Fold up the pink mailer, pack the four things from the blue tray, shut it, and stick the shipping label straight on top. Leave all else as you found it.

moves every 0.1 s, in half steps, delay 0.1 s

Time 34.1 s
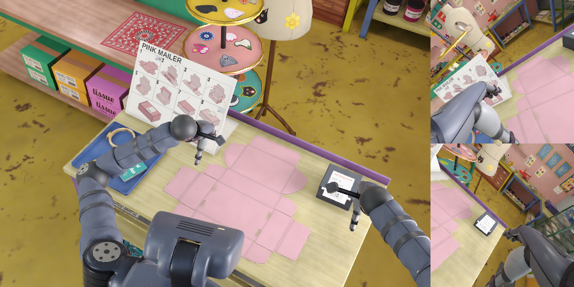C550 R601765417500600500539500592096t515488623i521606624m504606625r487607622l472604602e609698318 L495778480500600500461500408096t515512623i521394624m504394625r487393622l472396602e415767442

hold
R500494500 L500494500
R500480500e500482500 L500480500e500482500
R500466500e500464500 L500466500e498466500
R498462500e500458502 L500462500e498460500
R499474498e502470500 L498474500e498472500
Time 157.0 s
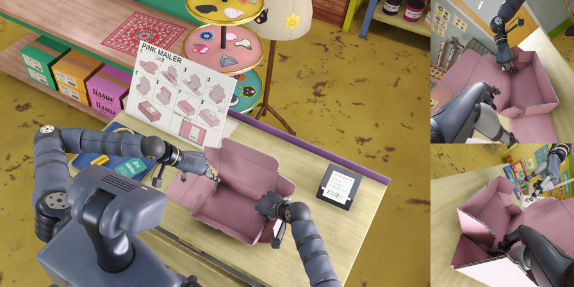C550 R549823447521592534416499555000t513541623i523552625m506554624r490542556l478542551e576777343 L493802467522596517403520514071t515512623i515396624m506456574r490460566l479461560e380760470

L534498480493534488500
L533498482493532488500
L534500480492532490500
L532498481492532490500
L521498489496520493500
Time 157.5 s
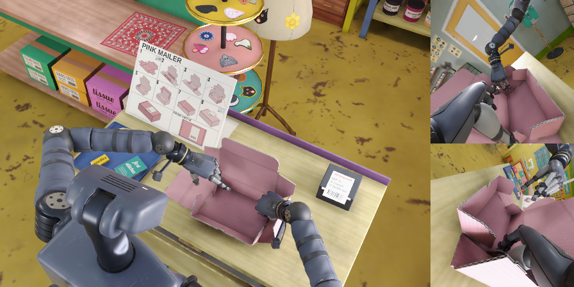C550 R549823447521592534416499555000t513541623i523552625m506554624r490542556l478542551e576777343 L502801460535594502414531541071t515512623i515396624m506456574r490460566l479461560e386762472

hold
hold
hold
Lt505497501i500496499m500500501
Lt532478502i503486494m499501515r500501505l500500501
Lt556448490i506476487m498471546r498493531l500500514
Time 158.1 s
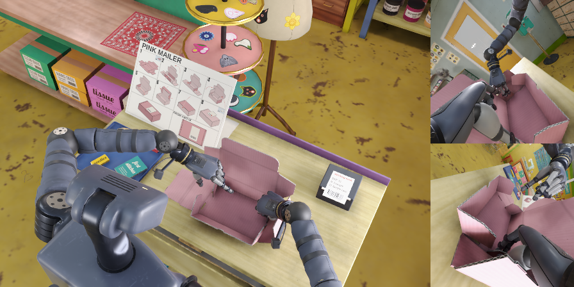C550 R549823447521592534416499555000t513541623i523552625m506554624r490542556l478542551e576777343 L504801459537593499418534545071t518511623i515394623m506457575r490460566l479461560e389764472

Lt554421470i509471481m498419544r493453553l493478540
Lt519411454i509475480m499398515r490408534l481435536
Lt486430460i506486487m500422486r493409504l479423514
Lr499443482l486441490
Lt485486493i501497496m500490491r502481487l496473483
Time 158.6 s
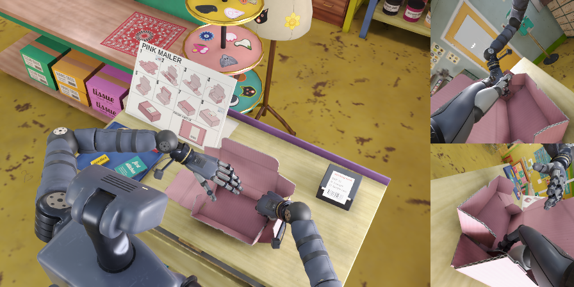C550 R549823447521592534416499555000t513541623i523552625m506554624r490542556l478542551e576777343 L504801459537593499417534545032t568404578i526359600m504356611r481370610l460394599e389764472

Lt492496499m500493493r501491492l501490490
L498512501503502495500t497498499r500494494
L490528500509504488500l501497496
L482540498512504484500r500498498
L480542497515506483500
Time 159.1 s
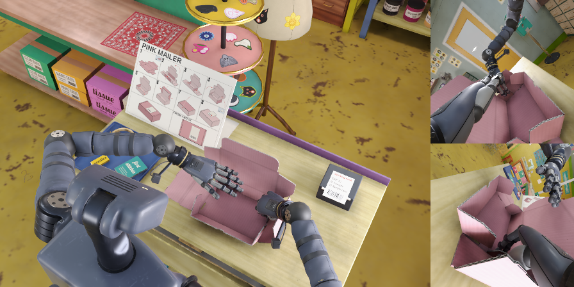C550 R549823447521592534416499555000t513541623i523552625m506554624r490542556l478542551e576777343 L502805459543590502420536548029t556396574i527357597m504347602r482356598l460380588e386766471

L480540499515506483500t501500500e466520481
L482540500515506483500
L482540498515504483500
L482540498513504483500t499500500
L482540498513506483500
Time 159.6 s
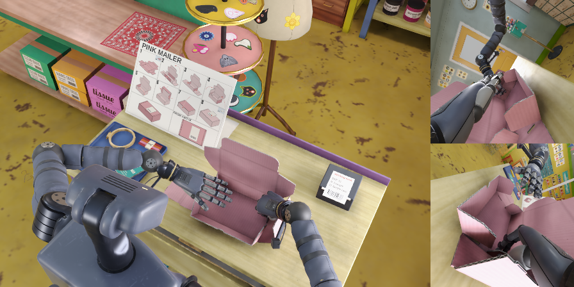C550 R549823447521592534416499555000t513541623i523552625m506554624r490542556l478542551e576777343 L497815458557581512429542557030t558397574i527357597m504347602r482355598l461380588e377773465

L482540498515506483500
L489536501512506486500
L501530513t497499500
L508522516500500500500t499500500
L510518517495500503500t501500500
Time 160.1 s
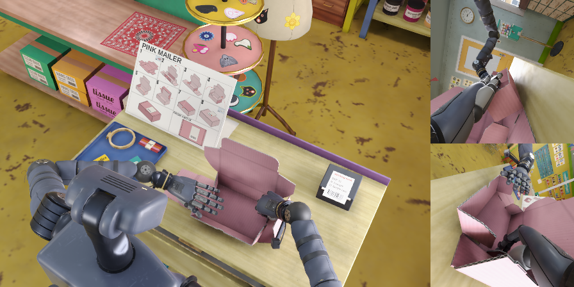C550 R548823447521592534416499555000t513541623i523552625m506554624r490542556l478542551e576777343 L495823459567573516437544564029t555396574i527357597m504347602r482355598l461379588e372783456

L509514515488500507500t501500500
L507512514481500512500
L507514514474500514500e523492516
L507514512471500516500
L507516512473500516500
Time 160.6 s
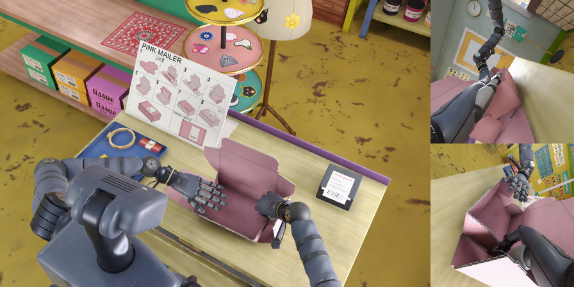C550 R548823447521592534416499555000t513541623i523552625m506554624r490542556l478542551e576777343 L496826461560580503433549556029t555395574i527357597m504347602r482355598l461379588e377784458

L508516510473500516500t500501501
L508516510471500516500
L506518510471498516500t501501501
L504520507471500516500t501501501
L504520507471500516500t500501501
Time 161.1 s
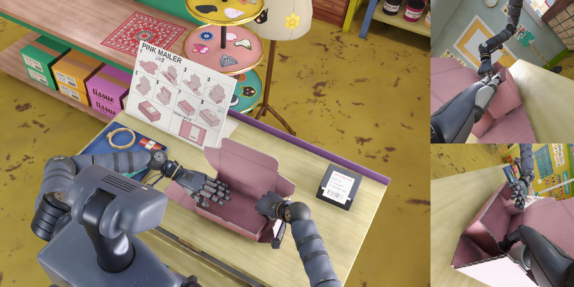C550 R548823447521592534416499555000t513541623i523552625m506554624r490542556l478542551e576777343 L497830463547585478425552541029t555396574i527357597m504347602r482355598l461379588e385784462

L504520507473500516500t501501501
L504520507473500516500t500501501
L503524505478500513500t502501501e525502506
L501530504485500509500
L499536504t502501501
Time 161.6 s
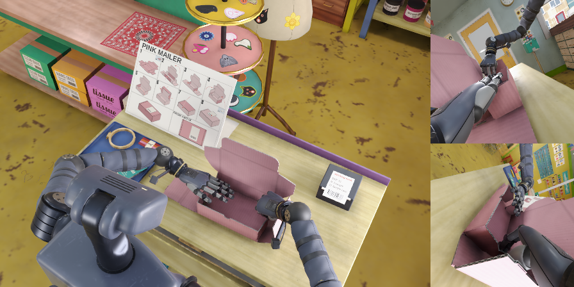C550 R548823447521592534416499555000t513541623i523553625m506555624r490542556l478542551e576777343 L497832463540584463421552532030t557397575i527357597m504347602r482355598l462376584e391785463

Rt504519493m499492497r499501499l500500499 Lt499500501l497503503
L497534503t498499501
Ll496504503
Lt498499500l495502501
Ll495504503
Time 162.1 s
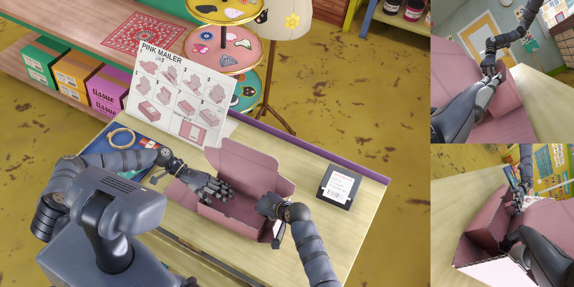C550 R548823447521592534416499555000t513541624i523553625m506555624r489543555l478542551e576777344 L497832463541584464421552533030t556396575i527357597m504347602r482355598l461376584e391785463

Rt504514494i498493497m500494497 Lt501500500l495503500
R502518500t501505498i499498499m500498499 Ll496505503
R502512500t500499500i500501500m500501500 Ll496503500
R502498500t500498500i501502500m500502500 Lt500501502
R502480500496500501500t500497500i501503500m500503500 Lt499501502
R500452500487498509500t501496500i500504500m500504500
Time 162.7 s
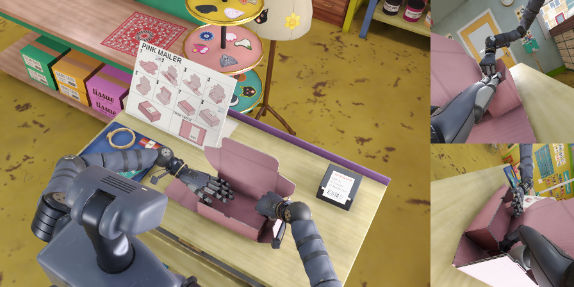C550 R549822447521592533416500555001t512539624i523554625m506556624r489543555l478542551e576777344 L497833463539584462421552532029t556395573i527357597m504347602r482355598l459377583e391785463

R500430498477496517500t502487501i500513501m500512501r500498504l501499504 Lt499501502l498502503
R500422498472494522500t502485501i500514501m500513501r500499503l500499503 Lt499501503l499502503
R501424496469494523500r500498507l501498506e506458541 Ll499502504
R508430492472494522500t501494500i500506500r500499504l500499503 Ll500503505
R517440488476494523500r500500502 Lt500501502
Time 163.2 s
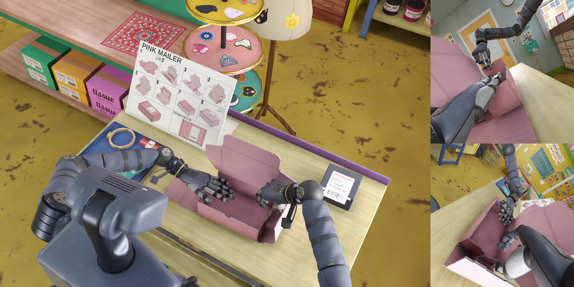C550 R548804444506599514415497552030t514524625i524569626m506570625r490541559l478540554e578768351 L497832463539584462421552532029t556396574i527357597m504347602r482355598l458376581e391785463

R537462476491494527500r500500502l501500502 Ll500504505
R556484466507496529500m501500500l501500502 Lt499501502
R570502458515498531500 Ll499504505
R575510457517498531500r500500502l500500502 Lt500501502
R567520461517496531500 Lt500501501l498504505
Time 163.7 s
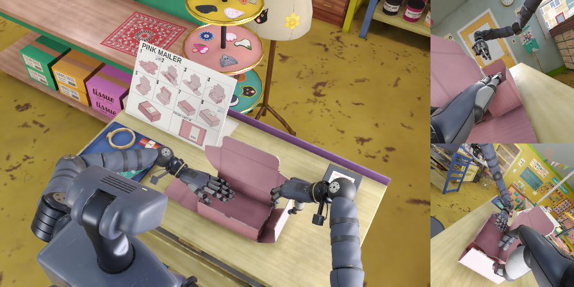C550 R558795435481597511415478548034t515522624i524571626m506571625r490541564l478539558e579767346 L498832463539584462421552532029t555396575i527357597m504347602r482355598l460376583e391785463

R557532471515496531500r500500502
R539554483515498531500e488532489 Ll498503504
R523570491515500532500l501500500e483540502 Ll498504505
R513580497515500532500e476548515 Lt500501501
R510580502514500528500e472546528 L495532503492498508500
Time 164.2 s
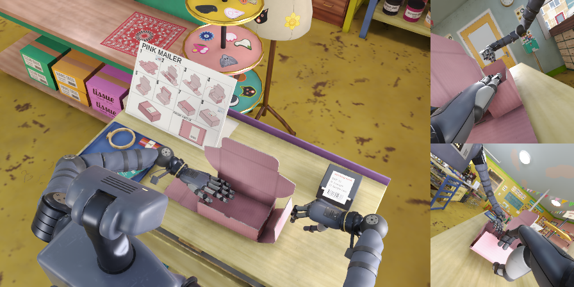C550 R569804427453584525426446540034t515522624i524571626m507571625r490541566l478539560e577776340 L498832463540584463421552533029t554396575i527357597m504347602r482355598l461376584e391785463

R505552505508500516500 Lt500500501l497505505
R502520507 Lt501501501
R501504504 Lt500500501l497505505
Lt503501501
Ll497504504
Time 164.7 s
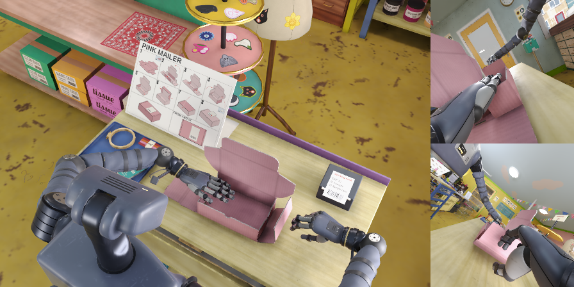C550 R570815427442575531434434535034t515522624i524571626m507571625r490541566l479539559e573782344 L498832463540584463421552533029t553395575i527357597m504347602r482355598l461377585e391785463

Lt503502501
Lt500501501
R502504507 Lt501501501l497504504
hold
hold
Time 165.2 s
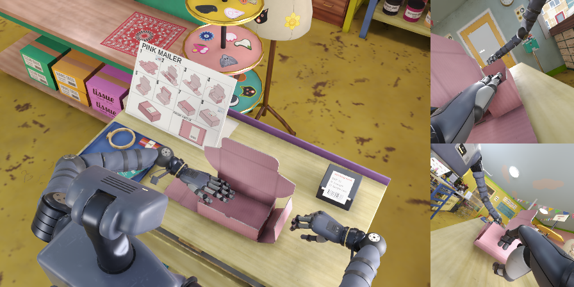C550 R570815427442575531434434535034t515522624i524571626m507571625r490541566l479539559e573782344 L498832463540584463421552533030t556396574i527357597m504347602r482355598l461378586e391785463

R498504510500500502500t500501500i500499500m500499500
R479508519501500504500t500503500i500498500 Ll496503504
R460510529502500507500t501510498i500495499m499496499r500500498l500500499
R451500533502500507500t500504500i500498500m500498500r500499500l500499500
R453490532503500505500t501509498i499495499m500495499r500500498l500500498 Ll497504504
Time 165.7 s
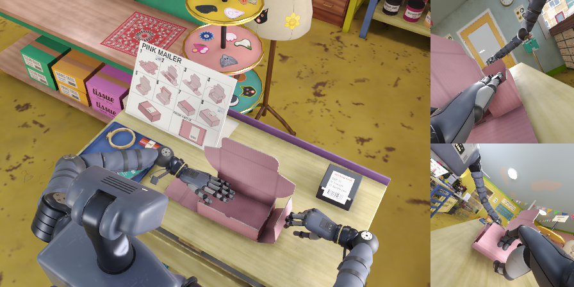C550 R563816431439573532436431534026t515528624i524568625m506569625r490541565l479539559e572784345 L498832463540584463421552533030t556396575i527357597m504347602r482355598l460376583e391785463

R455488530t500496501i500501501m500500501r500500501l500500501
R455494530e498504500 Lt500501500
R458500529 Lt500500501l497505505
R463506526m500501500 Ll498505506
R465514524497500495500 Lt500500501
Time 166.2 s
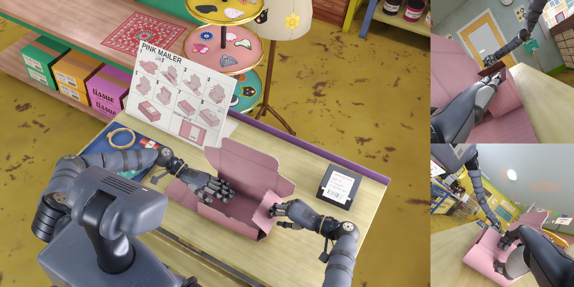C550 R551813438438572533437430533027t515526624i524568626m506568625r490541566l478539560e570787345 L498832463540584463421552533029t555396574i527357597m504347602r482355598l460377584e391785463

R472518522492500490500 Lt501501501l498505506
R482520516488500481500 Ll498507507
R489524512484500471500i500500499 Ll498508508
R493528511483500469500
R496530509484500471500 Ll497504504
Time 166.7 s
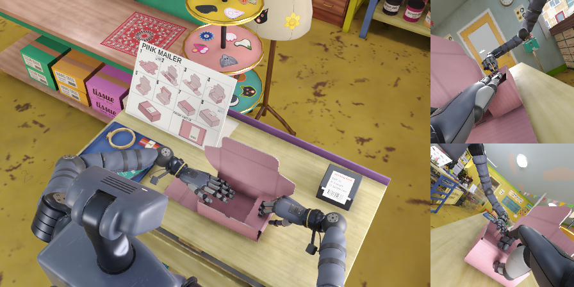C550 R545817441452584526426445539029t515525624i524569625m506569625r490541566l478539560e571786347 L498832463540584464421552533029t555396574i527357597m504347602r482355598l460379587e391785463

R498532508487500478500i500499500
R500530506491500485500e505488503 Lt500500501l498503503
R503520505494500492500
Lt501500500l498503503
R505510503m500498500
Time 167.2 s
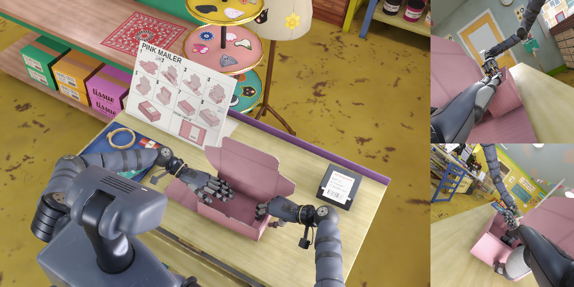C550 R545822441465592519419460543030t515525624i524570625m506570625r490541566l478539560e572782348 L497832463540584463421552533029t556396574i527357597m504347602r482355598l460378586e391785463

Ri500497500
Rt500505500i500499500m500499500 Lt501501501
R506512501i500501500m500500501 Ll499504504
R506516500498502500500t500505500m500501500
R506518500t500504500m500499500
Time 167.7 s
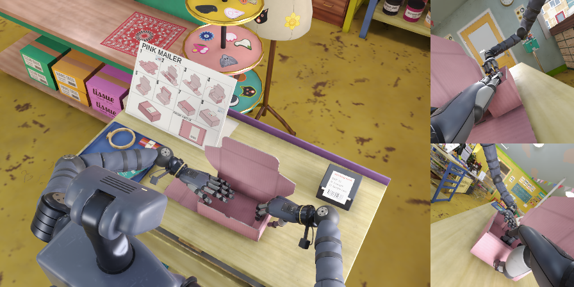C550 R545822441465592519419460543027t515529624i524571625m506570626r490541566l478539560e572782348 L497832463540584463421552532029t557396574i527357597m504347602r482355598l460377585e391785463

R506518501t500504500m500499500 Lt500501502l498504505
R506522501t500504500m500499500
R506526501t500504500 Ll498504505
R506532501496500499500t499500500 Lt498500501l499505505
R506538501495500497500t500504498i499497499m500496499r500499500l501500499
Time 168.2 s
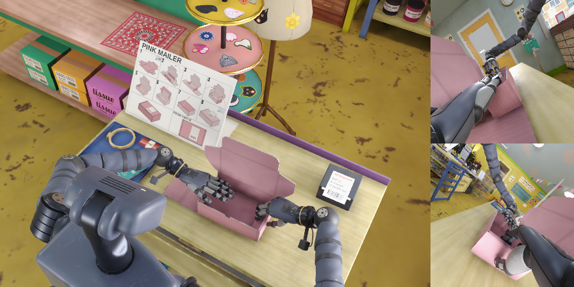C550 R545822441465592520419460543024t516533625i524572625m506572626r490541566l478539560e572783348 L497832463540584463421552532030t557397575i527357597m504347602r482355598l460376584e391785463

R504544501491500494500t500509497i499494499m500494498r500500498l501500497 Ll499505505
R504550501488500491500t501512496i499493499m500493498r500500497
R504552501484500488500r500501498l501500497
R504552501483500487500r500501498l501500497
R502554500482500489500r500501498 Lt502501500
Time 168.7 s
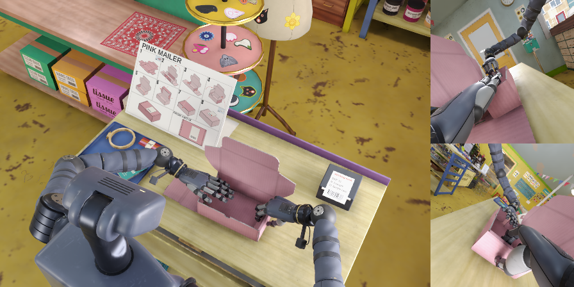C550 R545823441474595519416468544018t516536624i524569625m507569624r490544561l479539556e573781348 L497832463540584463421552532029t554396575i527357597m504347602r482355598l460378586e391785463

R502556500482500489500l500500498
R504556501r500499499l500500498 Ll498503503
Lt501501501
hold
Rr500499499l500501499 Ll499503504
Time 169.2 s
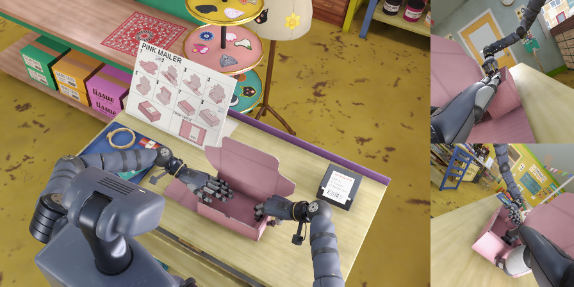C550 R545823441480597516414475544017t517535624i524568625m507567624r489545558l479539553e574780349 L497832463540584463421552532029t554396574i527357597m504347602r482355598l460377585e391785463

R507554498t500514495i499495499m499495499r500498499
R507544498488502505500t501524490i499490497m499490497
R507532498492502508500t503532484i498486495m499486495l500501499 Ll499504504
R509522498495500513500 Ll499505505
R511514497498500516500t503533484i498487497m499488496l500501499 Lt502501500
R511512497503502521500r500499499l500501499 Ll498504505
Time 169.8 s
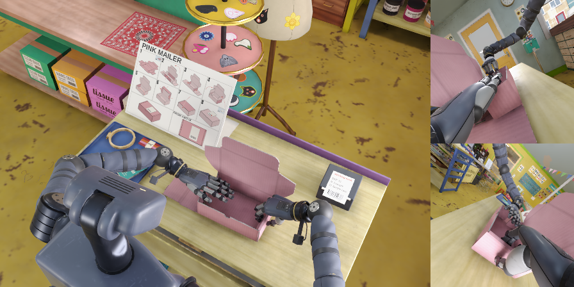C550 R545823441477596515414473544013t516536623i523564623m506563623r489545558l478541552e574780349 L497832463540584463421552532029t554396574i527357597m504347602r482355598l461377585e391785463

R511510497504504524500 Ll497504505
R509510498503502519500i499489496m500489495 Lt502501501
R506512501t505533483i499486494m500486493r500499499 Lt503501501l497504504
R506518501 Ll497505505
R506526501495502503500
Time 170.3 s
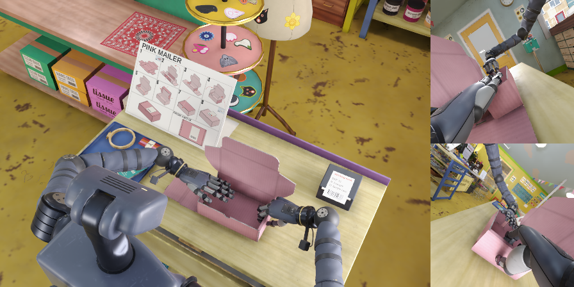C550 R545823441466592521418460542010t515538623i523563624m506562624r489546560l478542551e572783347 L497832463540584463421552533030t557397574i527357597m504347602r482355598l460376584e391785463

R504536501492502500500 Ll498505505
R504546501488502497500 Ll498505505
R504554501486502497500e498502508
R504562501486500497500
R504564501486500499500 Lt500501501l499504504
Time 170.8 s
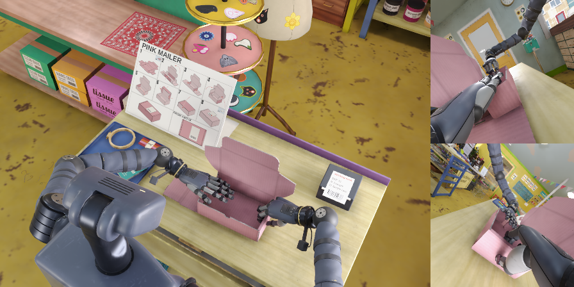C550 R546823441470593522417463542009t516539623i523563624m507563624r489546560l478542551e573782347 L497832463540584463421552532030t557396574i527357597m504347602r482355598l459378586e391785463

hold
Lt500501501
Ll500504504
Rt502526488i499488496m499488495 Lt500500501l500503504
R502564500484500504500t501510497i499496499m500495499r500499500 Ll500503504
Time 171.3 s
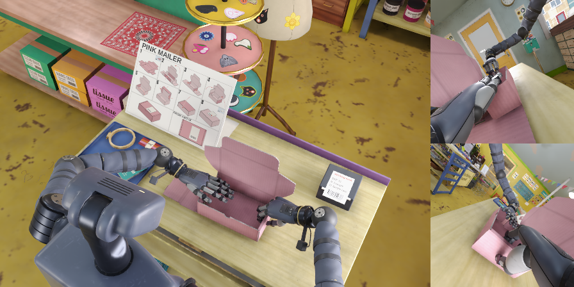C550 R546823441472593523416465542009t517539623i523563624m507563624r489546559l478542551e573782347 L497832463540584463421552532029t554396575i527357597m504347602r482355598l460379587e391785463

R502566500484500506500t500499500i500501500m500501500r500500501 Lt501501500
Rt500498500i500502500m500502500r500500501 Lt501501500l499503503
R501562502t500497500i500503500m500503500r500500499
R501552502t500496500i500503500m500503500r500500499
R501540502t499483500i500511500m500510499r501497502l500499501 Lt503501500l500503503
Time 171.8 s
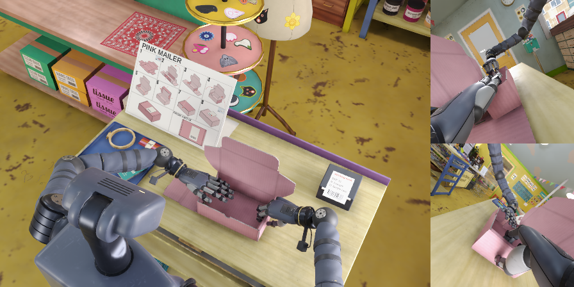C550 R546823441470593523417463542016t516536623i524567625m507567625r489547560l478542551e573782347 L497832463540584463421552532029t554396574i527357597m504347602r482355598l460378585e391785463

R501526502484498504500t499482500i500513500m499511499r501495505l501498505 Lt503501500
R501514502488498505500t499487501i500512500m499511500l500499504 Ll499503504
R501506504492500506500i500504500r501495507l500499503 Ll499504505
R499500504494500507500t500500501i500499501r501496506l500500502 Lt502501501l498504505
R496498507498500510500i500497500
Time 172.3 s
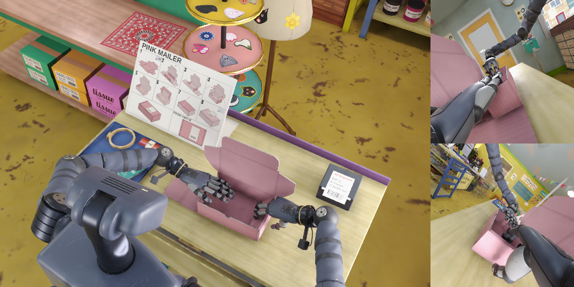C550 R546822441468593520418462543048t515519624i524582625m506582625r490540565l478540555e573782347 L498832463540584463421552532030t557396573i527357597m504347602r482355598l461376584e391785463

R496500509501500511500i500497500m500498500r500499503 Lt499501502
Rm500495501r499501500l501499503 L496532501t497500502
R501504504m500493500r499501499 Lt497500502l497505505
R501504504500500502500r499502498 Lt498500501
Rm500495500r500501498l500500501 Lt498500501l497505505
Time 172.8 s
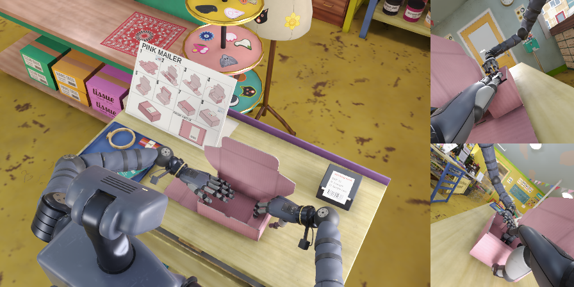C550 R544821441463591520420458543044t515520625i524579625m506578626r490539568l479539558e572783348 L498832463540584463421552532030t556396574i527357597m504347602r482355598l461376585e391785463

Rt500503500i500497500m500499500
R505504503498498500500t500505500i500495500 Lt498500501
R506504501497498497500m500501499 Lt497500501
R505504503497498495500t500505500i500501500
R505504503497500495500t500505500i500501500 Lt497500501
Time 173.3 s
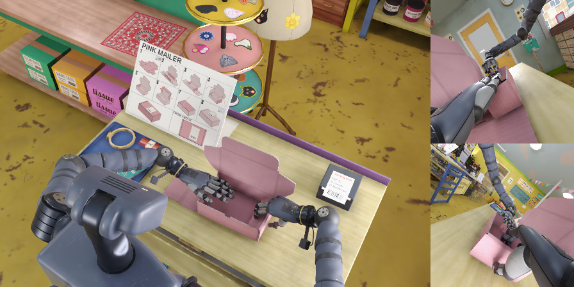C550 R545821441463591519420459543038t515524625i524576625m506577625r490540567l479539559e572783348 L498832463540584463421552532029t553396574i527357597m504347602r482355598l460377585e391785463

Rt500505499 Lt499500501
R503506503497500497500t499505499 Lt499500501
Rt499504500m500500501 Lt498500501
R505506503 Lt497499501
R505506503500500500500t500502500 Lt497499501
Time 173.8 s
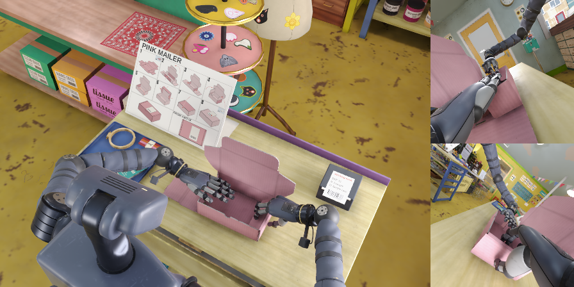C550 R545822441466592518418462543033t515530624i524578625m506578625r490540567l479539559e573782348 L498832463540584463421552532029t552395575i527357597m504347602r482355598l460377585e391785463

R503506503501500502500t500503500i500499500
R503506505503500505500t500504500i500499500 Lt499501500
Rt500503500m500500499 Lt500501500
R503504505500500502500t500503500 Ll498503504
R503504505500500502500t501509496i500494499m500493498r500500499 Lt499500501
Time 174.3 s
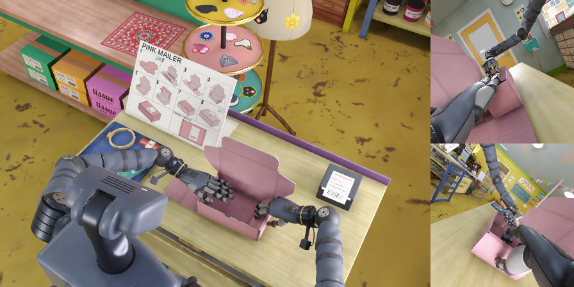C550 R545822441464591519419459543030t515534625i524579626m506579626r490540567l479539559e572783348 L498832463540584463421552532028t551395574i527357597m504347602r482355598l460377585e391785463

Rt503522491i499487498m500486497r500500497l500501498 Lt499500501
Rt504532483i498480496m500480494l501500497 Ll499506506
Rm500484495r500500497l501501497 Lt497499501l499507507
Rt504529485i499488497m500489497r500500497l501501498 Ll499505506
Rt504528486l501500498
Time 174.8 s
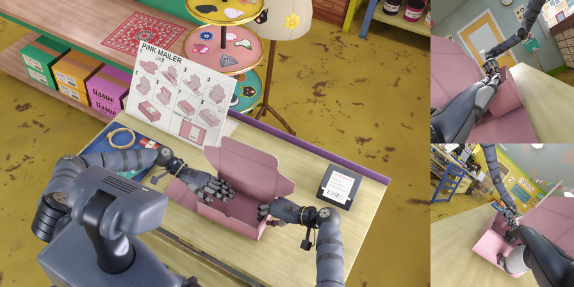C550 R546822440464591520419459543009t516542621i523567624m506567623r490540565l479539557e572783347 L498832463540584464421552533028t552395574i527357597m504347602r482355598l460378585e391785463

Rm499491498r500500497l500500498 Lt499501501
Rt503529485i499490497m499490497r500500497l500500498 Lt500501500
Ri499488497m499489496l500500498 Lt501501500l499507507
Rr500500497l500501498 Lt498499500l499507508
Rm500489496l500501498 Lt499499500l499506506
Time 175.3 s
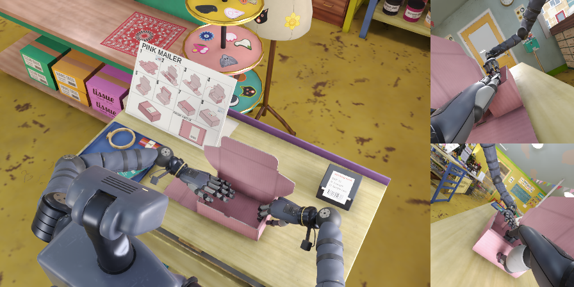C550 R546822440464591519419459543008t516544622i523567624m506567624r490541561l479540554e572783347 L498832463540584464421552532029t551395574i527357597m504347602r482355598l460376585e391785463

Lt498499500l499504504
Rt503528485r500501497l500501498 Ll499508508
Lt499500500l498505504
Ll498504503
Ll498503502
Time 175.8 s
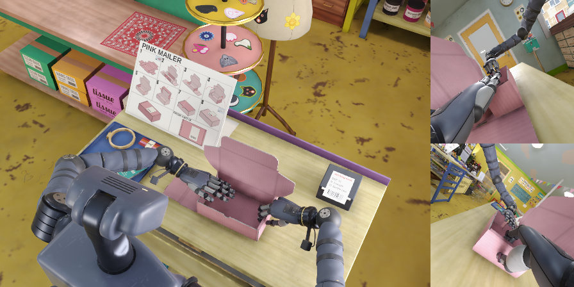C550 R546822440464591519419459543007t516544622i523566624m506566624r490541557l478542551e572783347 L498832463541584465421552533028t550394574i527357597m504347602r482355598l461379588e391785463

Rr500501499 Lt499500500l498503501
R498504508500500500500 Ll498503501
R498512508499500498500 Ll497503501
R498522508497500497500 Ll497503501
R496530507495500495500 Ll497503500
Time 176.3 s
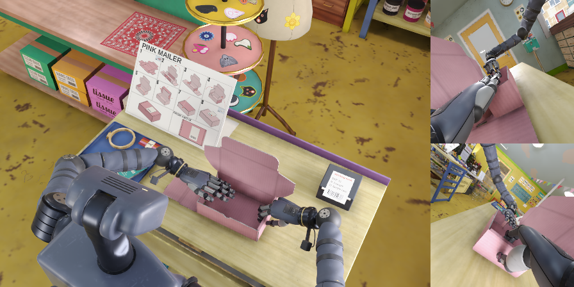C550 R546823440465592519419460543007t516544622i523566624m506566624r490542556l478542551e572783347 L498832463541584465421552533028t549394574i527357597m504347602r482355598l461378587e391785463

R496540507494500492500 Ll498502499
R496550509492500492500t504528484m499488495r499501499 Lt500500501l499502499
R496558507490500491500 Ll499499498
R496562507488500491500e497504512 Ll499500501
R494564507485500492500
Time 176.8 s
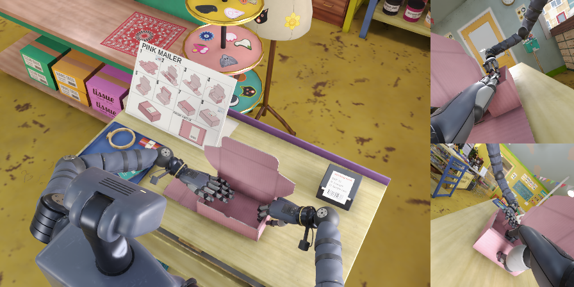C550 R547823440470593520417464543006t517546622i524567624m506567623r490543556l478542551e572782348 L497832463539584462420551531026t547393573i527357597m504347602r482355598l459378583e392785463

R495564505485500494500 Lt502502502l500502503
Lt503502502l500503504
hold
Lt503502502l500503504
R495566503488498499500t501516492i499492498m500492498 Lt503502501l500503504
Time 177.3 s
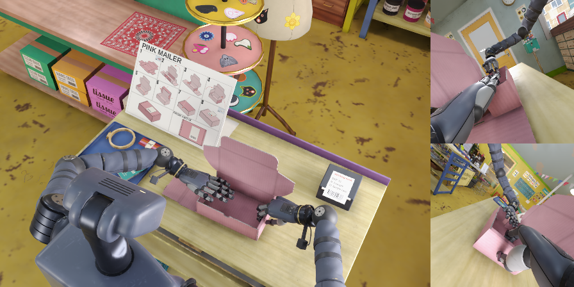C550 R546823441473594520417466544006t517546622i524567624m506568623r490543556l478542551e573781348 L497832463539584462420551531027t549394574i527357597m504347602r482355598l459376583e392786463

R495566505489498503500t500503499i500499500m500498500 Lt504502501l500503505
R494566507490498506500t500499500i500501500m500501500 Lt503502501
R495564505t500498500i500502500m499502500r500500499 Ll500504505
R493558504485498501500t500497500i500503500m500503500r500500499 Lt501501501
R493546502t499490501i500507500m500506500r500499501l500499501 Lt500500501
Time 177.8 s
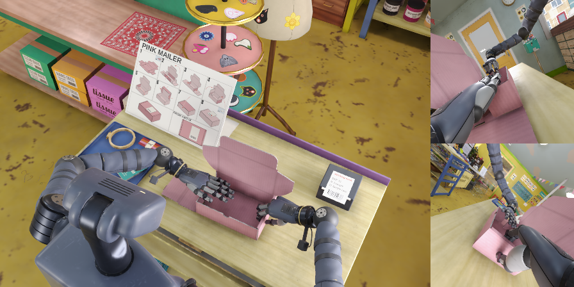C550 R546823442470592523418462542010t518544622i524569624m507569624r490543556l478542551e572783348 L497832463539584462420552531029t551395575i527357597m504347602r482355598l460376584e391785463

R493532502485498502500t498476502i500510501m500510501r500497504 Ll499504505
R496520501t498475502i500509501m500510501r500498508l500499504 Lt499500501
R495508503491498504500t499485501i500507500m500508501r500499509l501499504 Lt501501500
R493500504493498504500i500504500m500505501r500500508l501499506 Lt501501500
R490496506497498505500m500501500r500500507 Lt500501500
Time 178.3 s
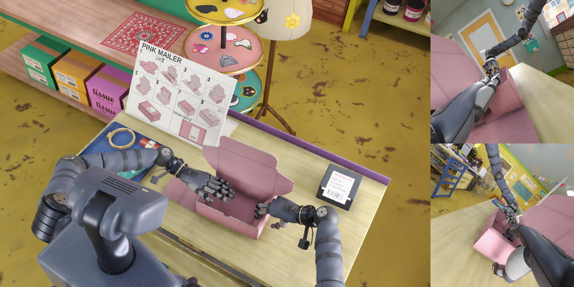C550 R546823441468593520418462544048t515519624i524582625m506582625r490539561l478540554e573782348 L498832463540584463421552532028t551395575i527357597m504347602r482355598l460376584e391786463

R492498508500498508500m500498500r500502506l500499504 Lt501500500
R496500507502498509500i500499500r500502502l500500502
Ri500497500m500498500r500501499l500500501
R501504504500500502500i500495500 Lt499500500l498505505
Ri500494500m500499500r500500498
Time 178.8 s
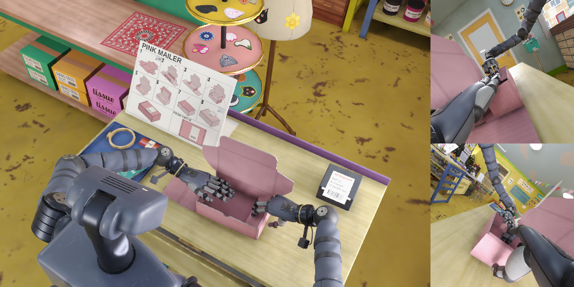C550 R544821442462590520420457542048t515519624i524583625m506582625r490541568l479539559e572783349 L498832463540584463421552532028t552395574i527357597m504347602r482355598l461376584e391785463

Ri500494500 Ll498505505
Ri500495500m500498500r500500499 Lt500500501
Ri500495500m500496500
R503506503m500495500
Rm500494500 Lt499500501
